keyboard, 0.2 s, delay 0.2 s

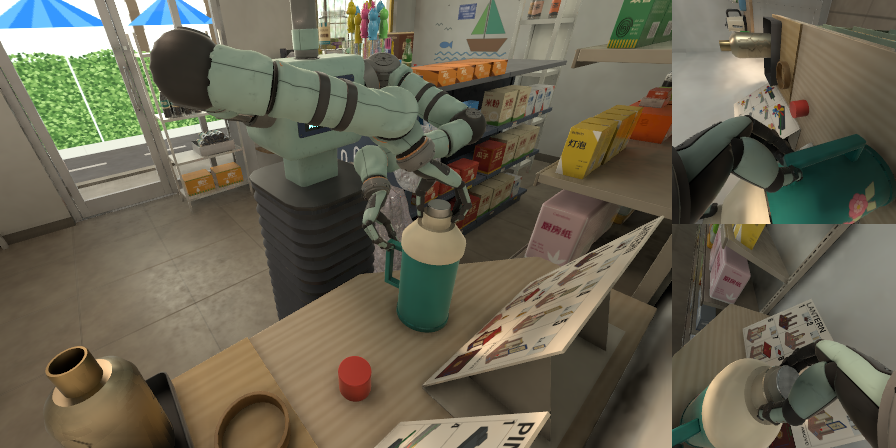R 179 294 500, 0 100 1, 98 0 -18, 44, tips 13 9 105, 18 65 105, 3 65 105. L 104 400 558, 55 70 -44, 62 0 78, 12, tips 13 -25 104, 18 -49 105, 4 -50 105. Base. Camera 559, -2 53 85, 100 4 0

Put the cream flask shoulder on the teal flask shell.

R> x15 L> x12
